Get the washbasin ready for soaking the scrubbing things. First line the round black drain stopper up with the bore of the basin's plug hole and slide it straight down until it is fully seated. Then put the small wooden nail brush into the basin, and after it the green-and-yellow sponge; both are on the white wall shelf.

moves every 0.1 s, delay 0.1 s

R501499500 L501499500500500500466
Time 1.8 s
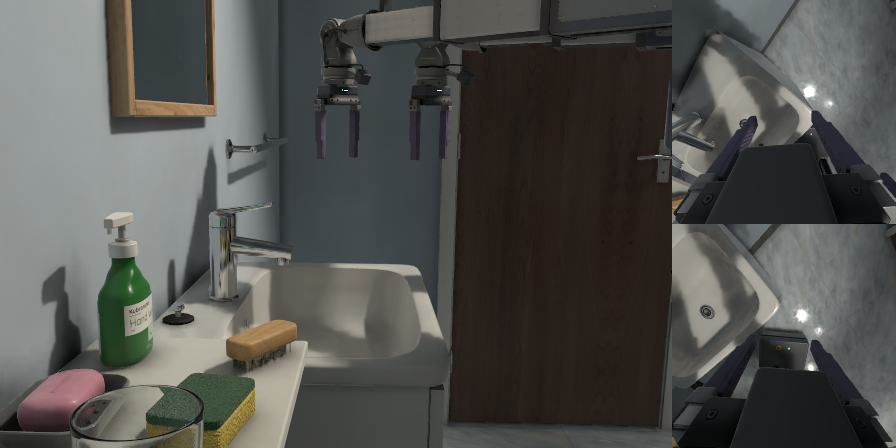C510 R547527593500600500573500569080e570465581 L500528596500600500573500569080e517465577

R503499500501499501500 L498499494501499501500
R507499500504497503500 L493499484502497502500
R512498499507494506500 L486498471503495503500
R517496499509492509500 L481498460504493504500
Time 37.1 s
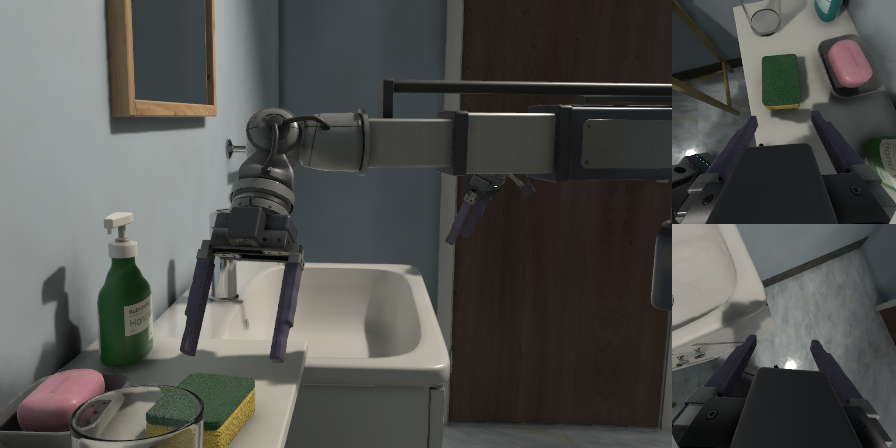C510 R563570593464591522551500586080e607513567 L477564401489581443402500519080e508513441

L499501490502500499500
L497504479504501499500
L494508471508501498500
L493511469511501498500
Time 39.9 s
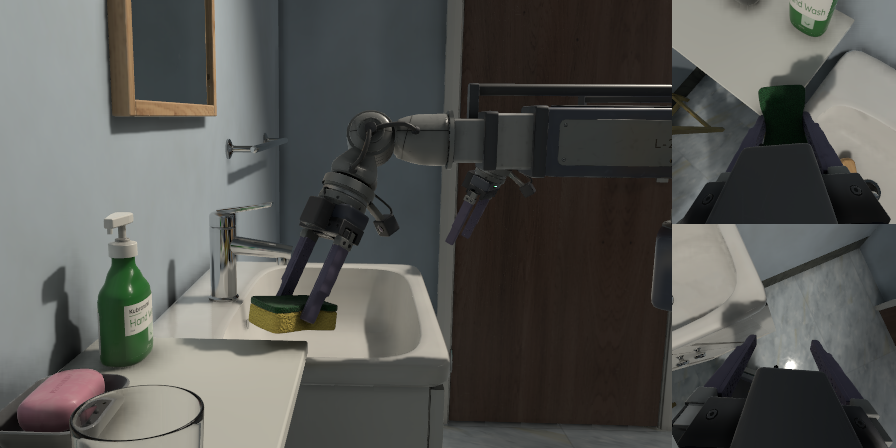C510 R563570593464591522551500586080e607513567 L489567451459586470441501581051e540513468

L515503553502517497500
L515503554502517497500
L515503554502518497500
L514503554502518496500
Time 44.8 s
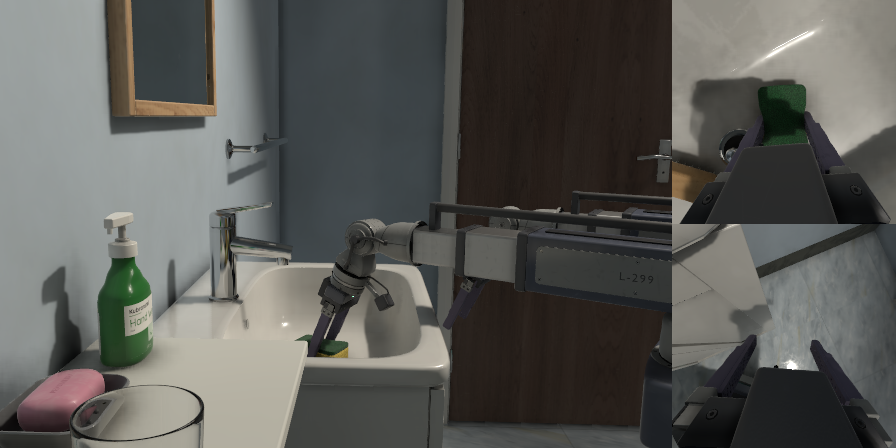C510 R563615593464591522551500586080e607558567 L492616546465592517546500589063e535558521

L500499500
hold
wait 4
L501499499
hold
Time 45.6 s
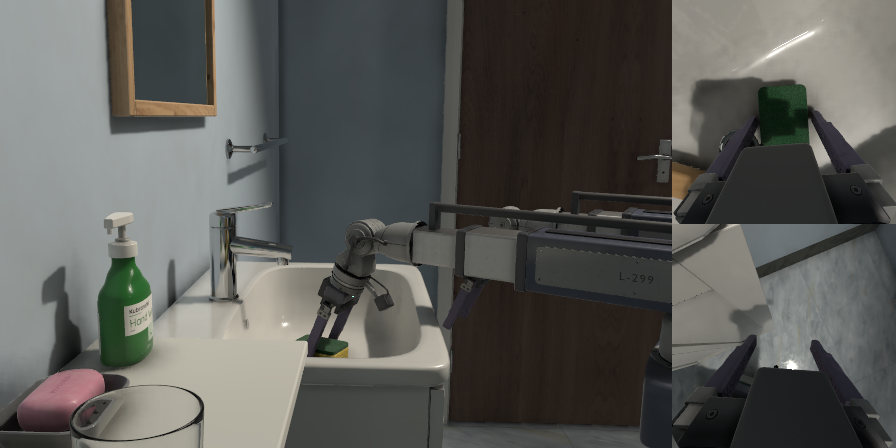C510 R563615593464591522551500586080e608558567 L492616546465592518546500589080e535558521

hold
hold
R500498500 L500498500
R500494500e500495500 L500494500e499495500
R500488500e500489500 L500488500e499489500
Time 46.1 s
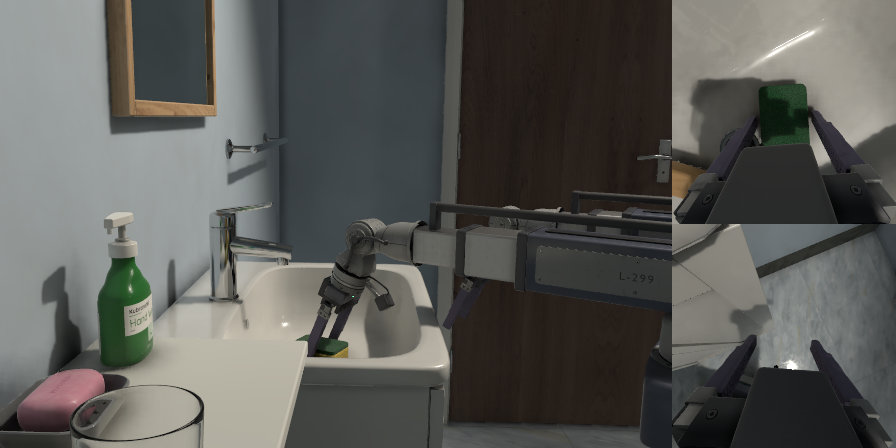C510 R563614593464591522551500586080e607557567 L492615545465592518546500589080e535557521

R501482500e500483500 L500481500e500483500
R501476500e502479499 L500476500e501479499
R500471500e504478498 L501471500e504478498
R500471500e503478498 L501471500e503478498
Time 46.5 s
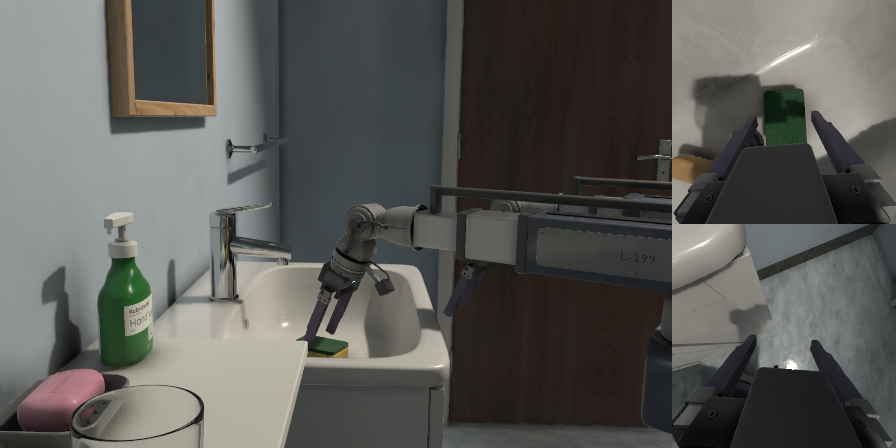C510 R563605593463590522551500586080e608548567 L492606545464592518546500589080e535548520

R501472500e502479499 L500472500e501479499
R500472500e501478500 L500472500e501478499
R500474500e500479500 L500473500e500479500
R500473500e500478500 L500472500e500478500
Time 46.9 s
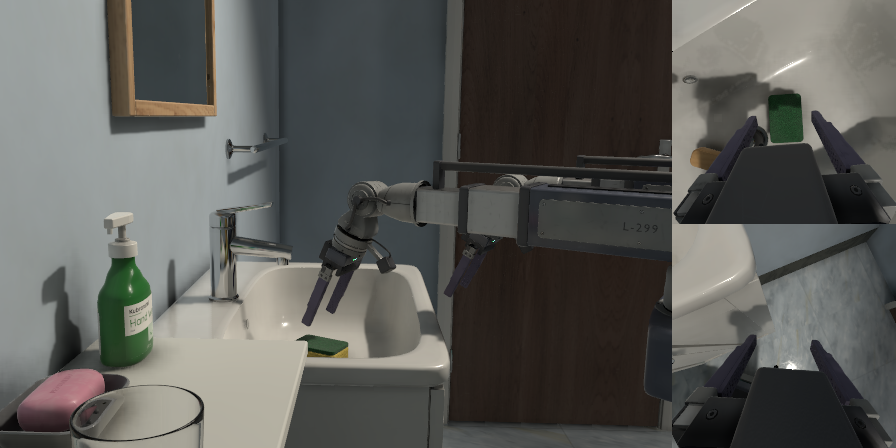C510 R563595593463590523551500586080e608538566 L492596545464591518546500589080e536538520

R501473500e501478500 L500472500e500478500
R501472500e501478499 L501472500e501478499
R500473500e501478500 L501473500e501478500
R500473500e500478500 L501473500e500478500
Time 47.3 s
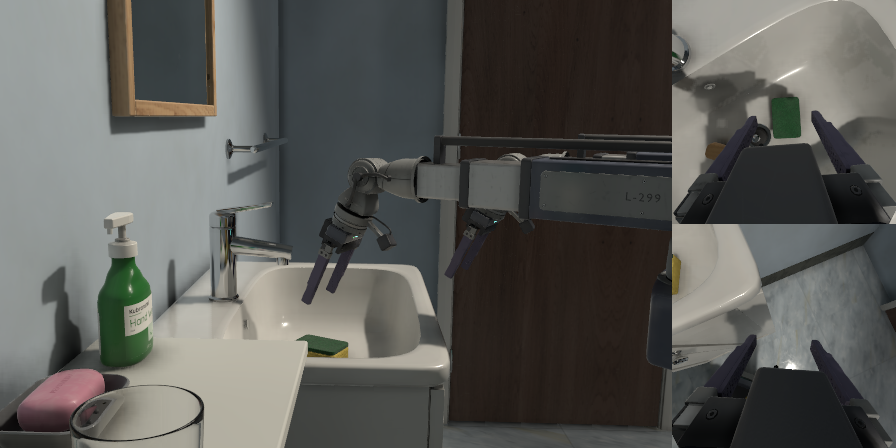C510 R563585593463590523551500586080e608528566 L492586545464592518546500589080e536528520

R500476500e499478501 L500475500e499478501
R501481500e497480502 L500480500e496480502
R500489500e498488502 L500489500e497488501
hold
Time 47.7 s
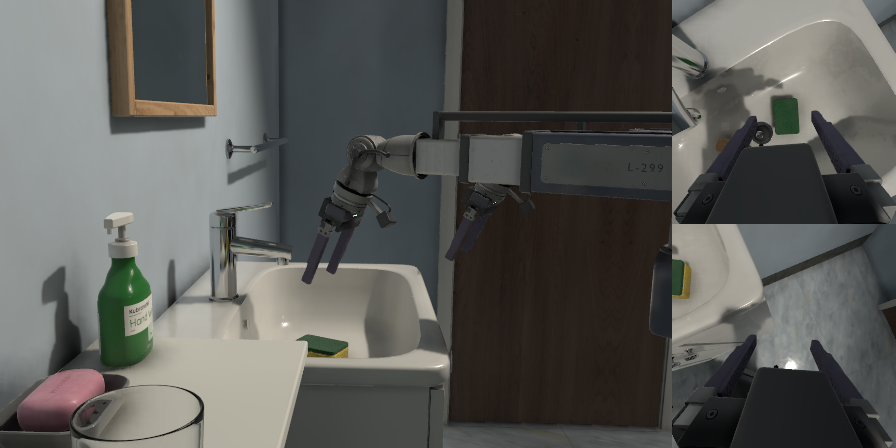C510 R563577593464591522551500586080e607520567 L492578545465592518546500589080e535520521

hold
hold
R501499500
hold
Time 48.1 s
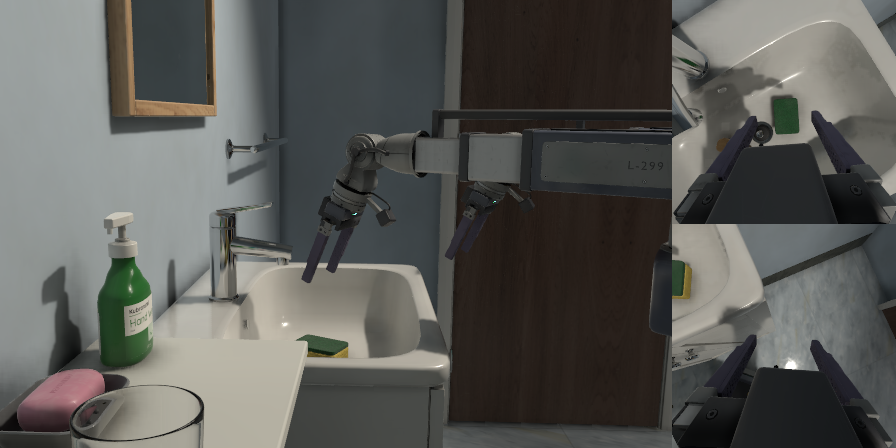C510 R563578593464591522551500586080e607521567 L492578545465592518546500589080e535521521

hold
hold
hold
hold
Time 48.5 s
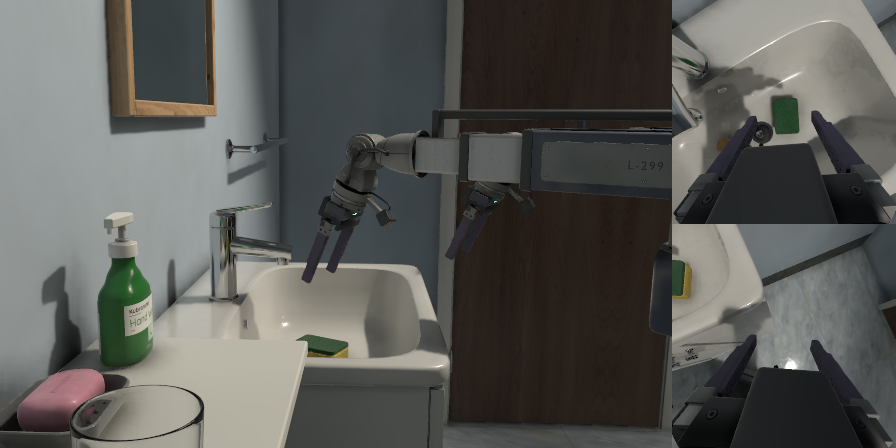C510 R563578593464591522551500586080e608521567 L492578545465592518546500589080e535521521

hold
hold
hold
hold
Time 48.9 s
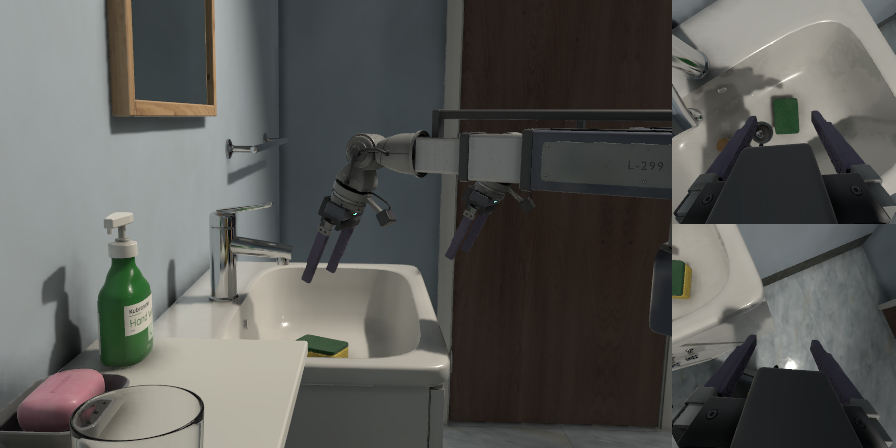C510 R563578593464591522551500586080e608521567 L492578545465592518546500589080e535521521

done
